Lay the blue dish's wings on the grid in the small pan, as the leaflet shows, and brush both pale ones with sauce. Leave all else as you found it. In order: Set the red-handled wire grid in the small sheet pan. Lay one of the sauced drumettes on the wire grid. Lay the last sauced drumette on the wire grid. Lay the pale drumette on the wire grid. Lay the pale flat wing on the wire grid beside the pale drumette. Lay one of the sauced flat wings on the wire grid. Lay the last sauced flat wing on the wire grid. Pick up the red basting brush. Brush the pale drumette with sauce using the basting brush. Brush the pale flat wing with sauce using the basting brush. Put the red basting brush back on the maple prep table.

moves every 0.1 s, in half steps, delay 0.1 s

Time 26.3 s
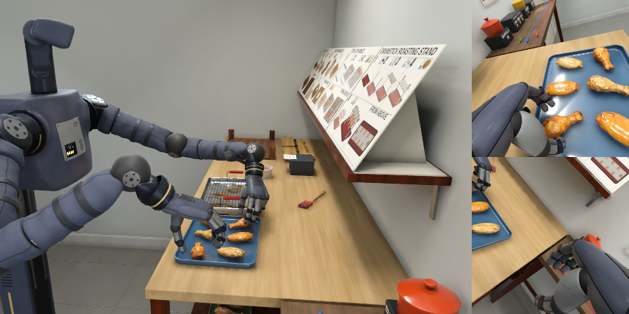C517 R479604431514599505594486531054t515512625i521581626m505581626r487581621l473584609e382598406 L507636531471595490467500594053t515487624i524419625m506419625r490460566l479461560e444590591

L498520500
hold
hold
hold
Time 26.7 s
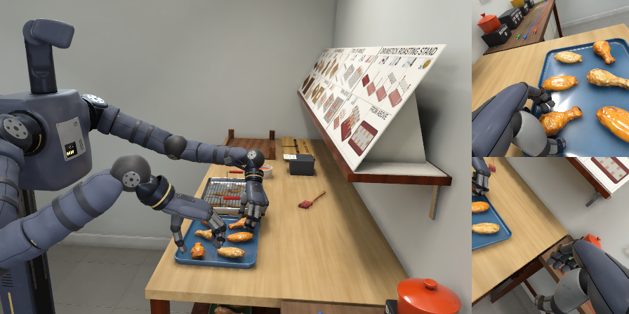C517 R479604431514599505594486531054t515512625i521581626m505581626r487581621l473584609e382598406 L507640531471595490467500594053t515487624i524419625m506419625r490460566l479461560e443592590

Lt500496500i500504500m500504500
Lt500495500i500505500m500505500
Lt500495500i500505500m500505500
Lt500496500i500505500m500505500
Lt500496500i500505500m500505500
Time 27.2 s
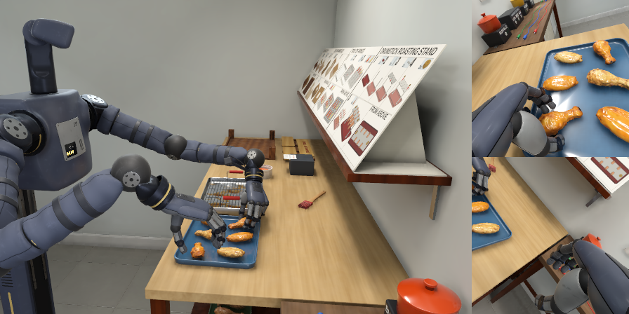C517 R479604431514599505594486531054t515512625i521581626m505581626r487581621l473584609e382598406 L507640531471595490467500594044t515483624i524424625m506424625r490460566l479461560e443592590

Li500505500m500505500
Lt500496500i500505500m500505500
Lt500496500i500505500m500505500
Lt500501500i500505500m500500499
